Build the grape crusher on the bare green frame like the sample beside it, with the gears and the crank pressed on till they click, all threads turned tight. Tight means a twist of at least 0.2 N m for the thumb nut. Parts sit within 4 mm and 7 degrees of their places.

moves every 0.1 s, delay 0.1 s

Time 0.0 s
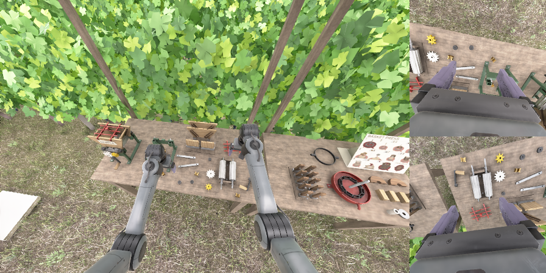C555 R550674339500600500401500514094e554630249 L443694325500600500401500514094e436649236 E508554

hold
B501501496
B504504486
B508509472
B512513458
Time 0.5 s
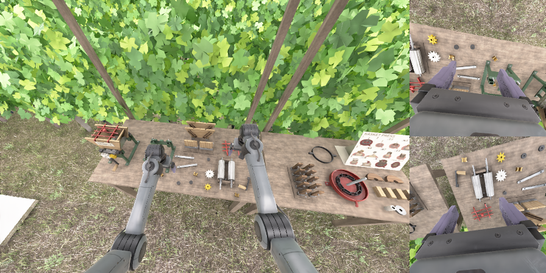C555 R551674338500600500401500516094e554630249 L444694326500600500401500515094e436649236 E508554

B515516446
B517518437
B519520431
B521521428
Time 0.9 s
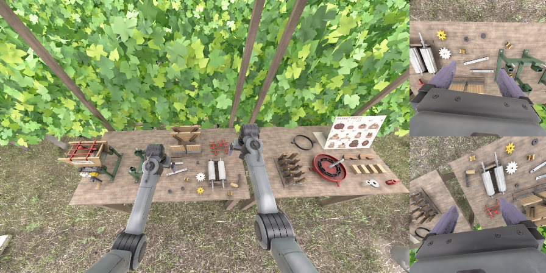C555 R549676340500600500401500514094e554632251 L442697327500600500401500514094e436652237 E508554

B521521427
B520520430
B518518436
B515516444
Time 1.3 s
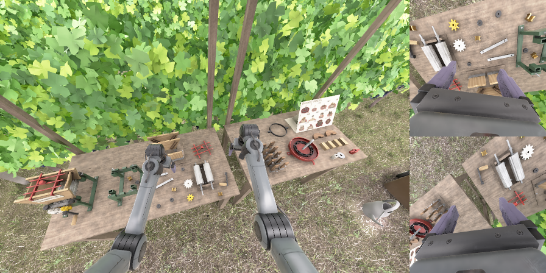C554 R557674346500600500401500517094e558630256 L450694335500600500401500517094e440649243 E508554

B512513455
B509510467
B505505481
hold
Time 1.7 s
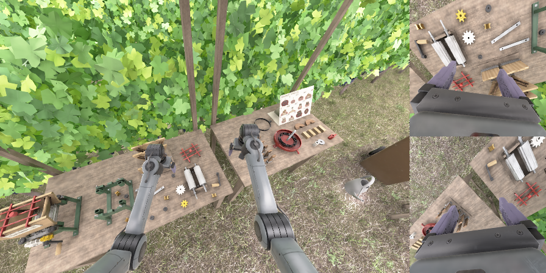C554 R548672340500600500401500514094e552628250 L441692326500600500401500514094e434647237 E508554

hold
hold
hold
hold
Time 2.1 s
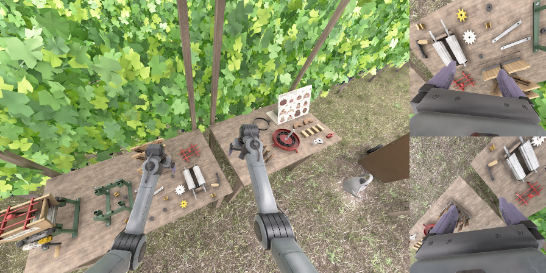C554 R547672340500600500401500514094e552628250 L441692326500600500401500514094e434647237 E508554

L492507492499506500496
L484515484499512501490
L476522476498517501500
L472526472497521501483
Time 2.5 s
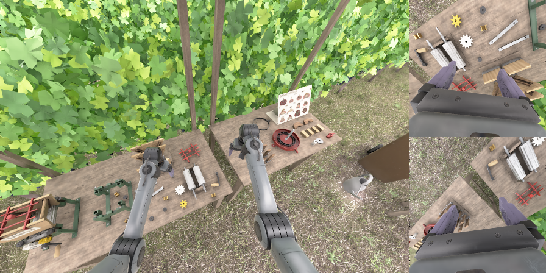C554 R548672340500600500401500514094e552628250 L436696322499600499404499526088e433648233 E508554

L470528470497522501500
L469529470498522501494
L469528470498523502500
L469528470498523502493
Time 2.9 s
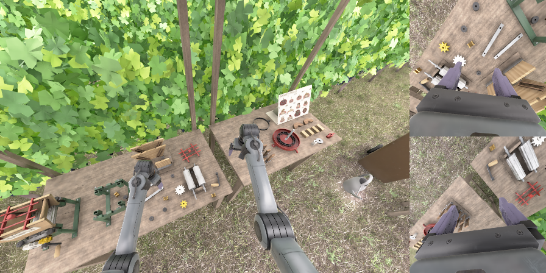C554 R548672340500600500401500514094e552628250 L424707310497600496415500553071e430651222 E508554

L469528470498523502500
L469528470498522502494
L469528470498522503500
L469528471499523503493
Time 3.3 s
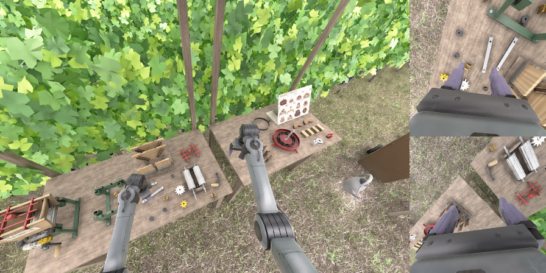C554 R548672340500600500401500514094e552628250 L409721295492599494442500582058e425652212 E508554

L469528471499523502500
L469528471499522502494
L469527471499522503500
L469528471499523503493
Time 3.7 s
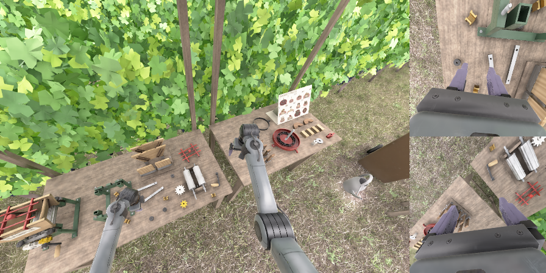C554 R548672340500600500401500514094e552628250 L395733283486599497474500596045e414650202 E508554

L469528471500523503500
L469527471500522503495
L471527472500521502500e471486489
L473525476500520502500e477488493
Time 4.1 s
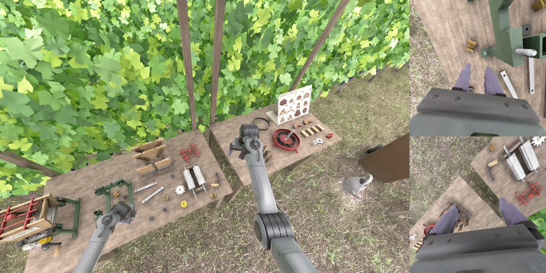C554 R548672340500600500401500514094e552628250 L382746270481598501508500600033e399644195 E508554

L480522485500513502500
L487517494501505501500
L495510500
L499503500500500500500
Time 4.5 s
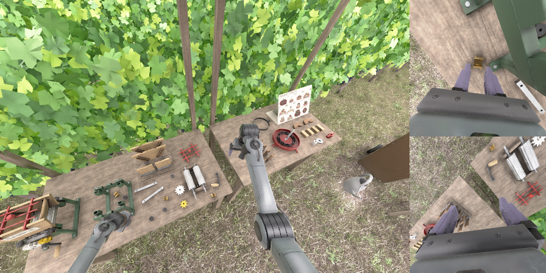C554 R548671340500600500401500514094e552628250 L374754264480598505524500597033e392641195 E508554

hold
hold
hold
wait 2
L496509501
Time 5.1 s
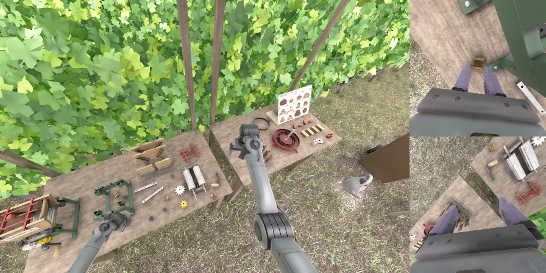C554 R548672340500600500401500514094e552628250 L374755264480598505524500597033e392641196 E508554

L493517502500500500497
L492518503
L493515502
L496509501
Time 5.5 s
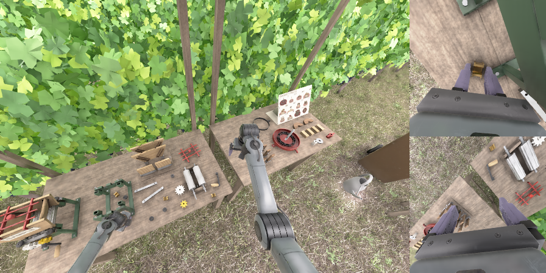C554 R548672340500600500401500514094e552628250 L371761265480598505524500597033e393642201 E508554

hold
hold
L500500500500500500470
hold
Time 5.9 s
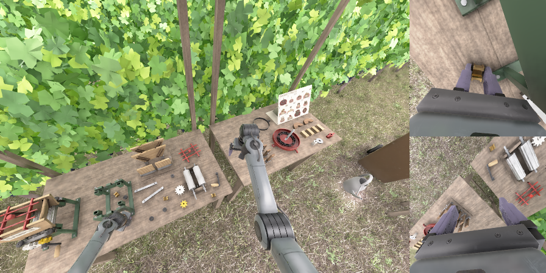C554 R548672340500600500401500514094e552628250 L371763265480598505524500597023e394642203 E508554

hold
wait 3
L504491499
L507483498
L508480497
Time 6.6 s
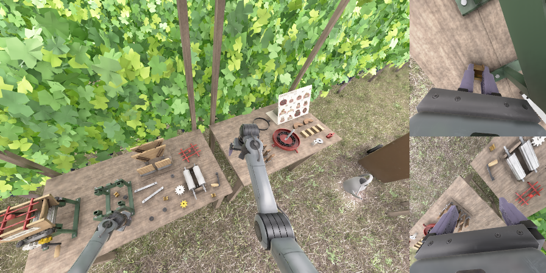C554 R548671340500600500401500514094e552628250 L371761266480598505524500597020e393642202 E508554

L508478498500499500500
L505476501500496500500
L501472503500491499500e506500487
L494464508500483499500e513505491
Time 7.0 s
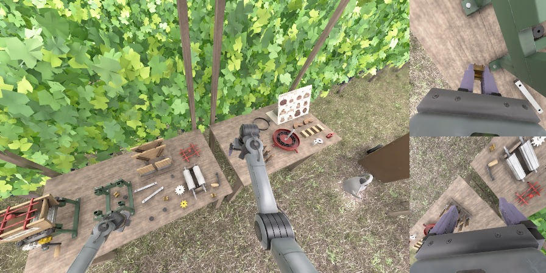C554 R548672340500600500401500514094e552628250 L374751265479598505522500598020e391640194 E508554

L487458511500477500500e518509498
L482455516500475501500e523512508
L479458518499474500500
L478467519499476500500
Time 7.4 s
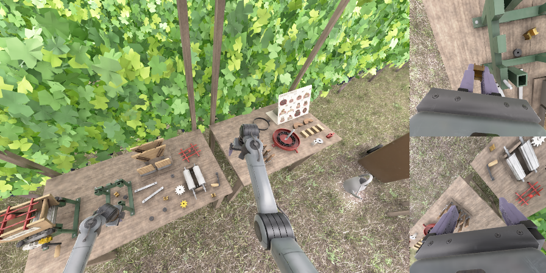C554 R548672340500600500401500514094e552628250 L369734269479598499491499600020e399643192 E508554

L479478519500480500500
L485493514500487501500
L494505506500494500500
L499506501
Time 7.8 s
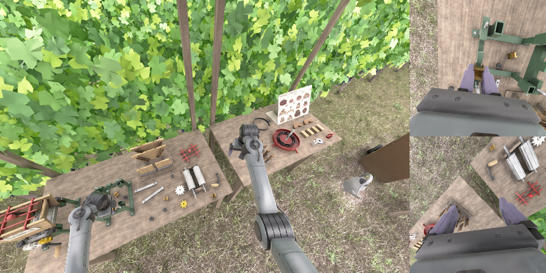C554 R548672340500600500401500514094e552628250 L362724276481598493463500593020e404647203 E508554

L499502501500500500500
hold
L500500500
hold
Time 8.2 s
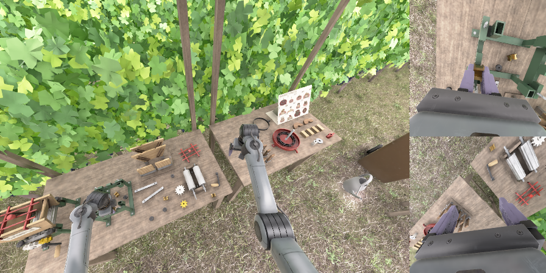C554 R548672340500600500401500514094e552628250 L361726277481598492461500592020e403647204 E508554

hold
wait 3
L500501500
L501503500500500501500
L501505500
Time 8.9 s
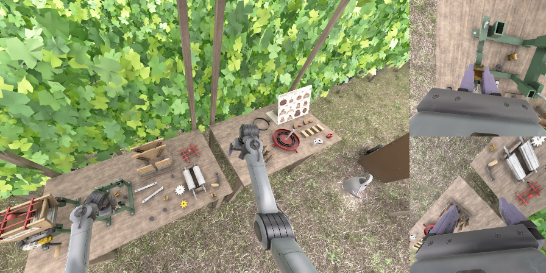C554 R548672340500600500401500514094e552628250 L361726277481598492461500592020e403647204 E508554

L500505500
L499505500
L500505500
L500505500
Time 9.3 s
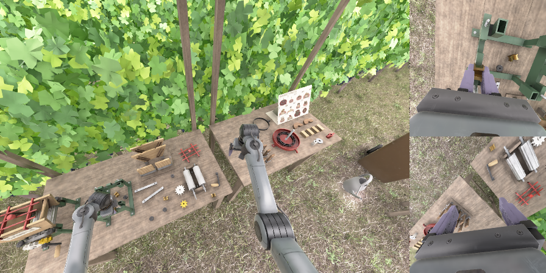C554 R548672340500600500401500514094e552628250 L361728277480598492461500592020e402646204 E508554

L500505500
L500505500
L500505500
L500506500
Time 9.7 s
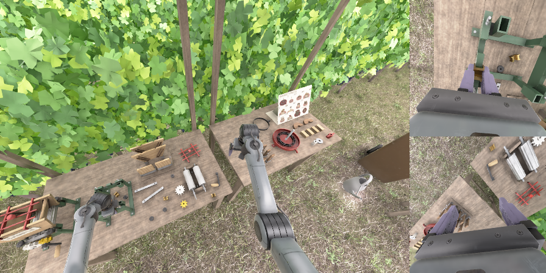C554 R548672340500600500401500514094e552628250 L361731277480598492461500592020e401646204 E508554

L500506500
L500504501
hold
hold
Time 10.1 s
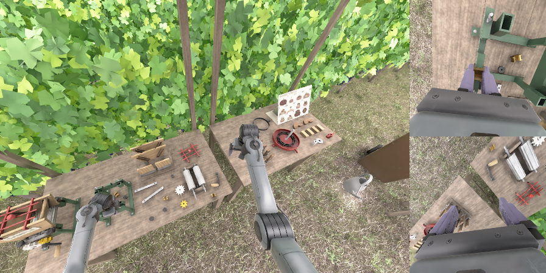C554 R548672340500600500401500514094e552628250 L361733277480598492461500592020e400646205 E508554

L500501500500500500510
L500501500500500500509
hold
hold
hold
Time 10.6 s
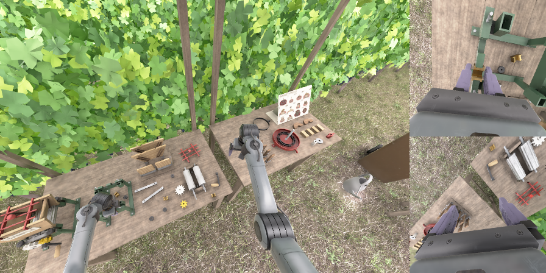C554 R548672340500600500401500514094e552628250 L361733277480598492461500592030e400646205 E508554

hold
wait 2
L500487500
L501474500500503500500
L503471502500513499500
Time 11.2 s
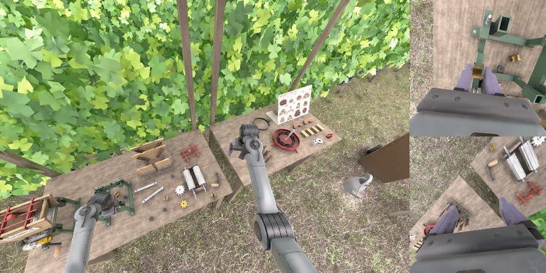C554 R548672340500600500401500514094e552628250 L361729277480598492461500592029e401646205 E508554

L507474503500524498500
L514482506499530498500
L522491508499531498503
L527497510499531498500
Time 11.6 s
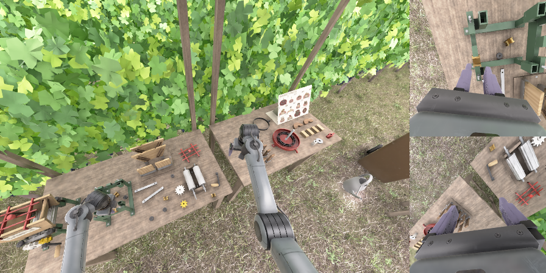C554 R548672340500600500401500514094e552628250 L366720279481598499497501600029e403646201 E508554

L528499511498531498500e495499499
L529500512498531498500e495499502
L531500512499530498505e493498503
L530500511499530498500e491497504
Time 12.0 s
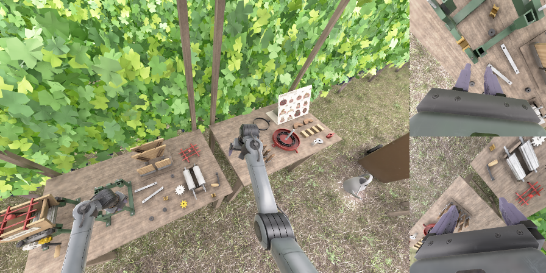C554 R548672340500600500401500514094e552628250 L379719284484599505543503590034e401645201 E508554

L529500510498531498500e491497507
L530500511498531498500e491496509
L530500511499530498500e492496511
L530501510499530498500e492497512
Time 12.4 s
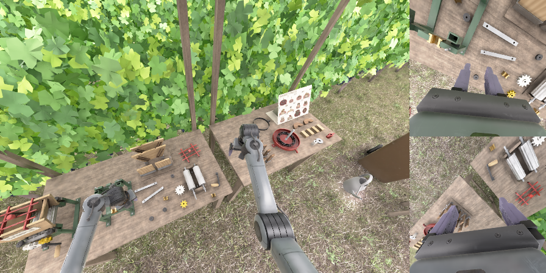C554 R548672340500600500401500514094e552628250 L392719288490599509579503561034e397644204 E508554

L529503509498531498503e493497514
L527504509498531498500
L526507509498530498500
L524509508498530498500
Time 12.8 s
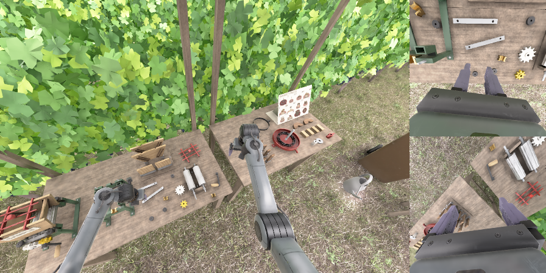C554 R548672340500600500401500514094e552628250 L404721292496600509598502518037e393642210 E508554

L523512507499531499500e496497517
L521514507499531500500e498497517
L520517506498530500500e499497520
L518519506498530501500e500496521
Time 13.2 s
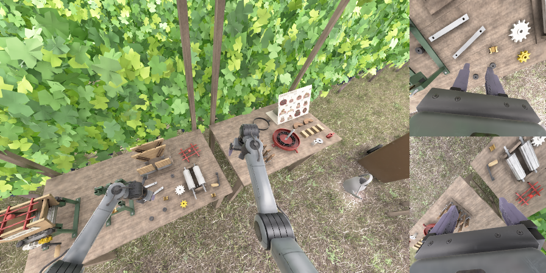C554 R548672340500600500401500514094e552628250 L414726295501600507596501471037e391640218 E508554

L517522505499531501504e502497521
L515524504499531501500e505497521
L514526504498531501500e508498523
L515526504498531501500e508496527
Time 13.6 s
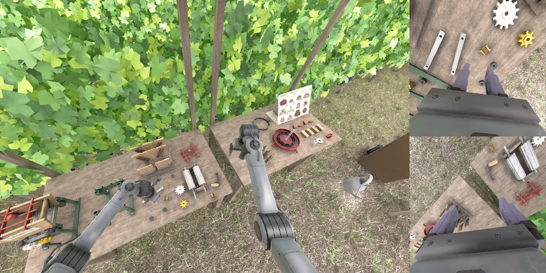C554 R548672340500600500401500514094e552628250 L421737298502600504572501431037e392639227 E508554

L515526505499530501500e507492533
L513526505499530501500e509489536
L511525504499528501500e515490535
L508522502499519501500e517494526
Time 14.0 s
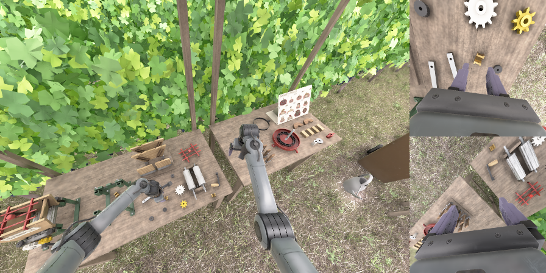C554 R548672340500600500401500514094e552628250 L427748300501600501534500406041e396636242 E508554

L504518500499509501500e516498516
L502510499500503500500e508499508
Le501499502
L499500500500500500500
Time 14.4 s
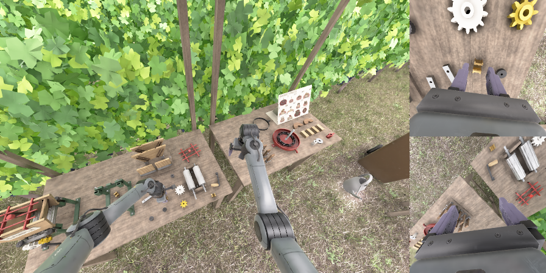C554 R548672340500600500401500514094e552628250 L429755300500600500521500402041e403634250 E508554

hold
hold
hold
hold
L500509499
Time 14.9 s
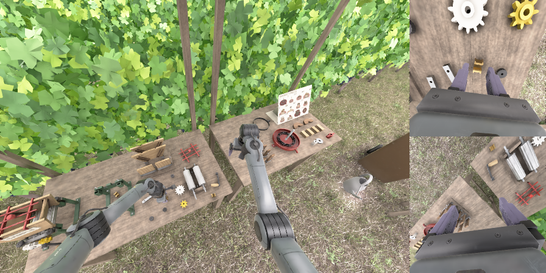C554 R548672340500600500401500514094e552628250 L429755300500600500521500402041e403634250 E508554

L500518499500500500490e519502509
L501521499e525501513
L500517502e525501512
L500509501
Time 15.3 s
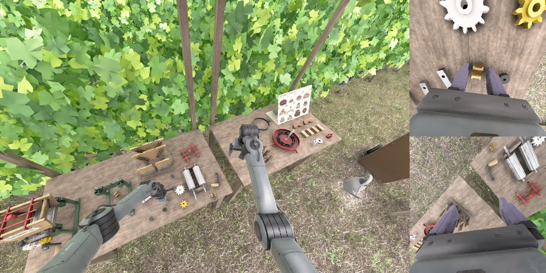C554 R548672340500600500401500514094e552628250 L429762300500600500521500402041e410635253 E508554

L500503500
hold
L500500500500500500469
hold
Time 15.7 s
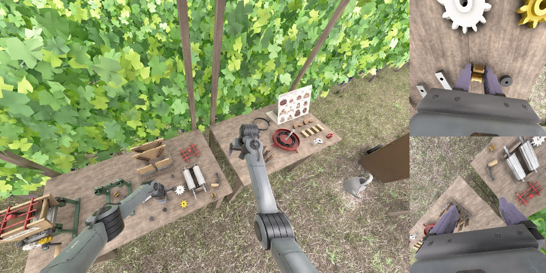C554 R548672340500600500401500514094e552628250 L429763300500600500521500402024e414635255 E508554

hold
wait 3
L495489499
L490476497500499500500e459487497
L477467494500498500500e447478497
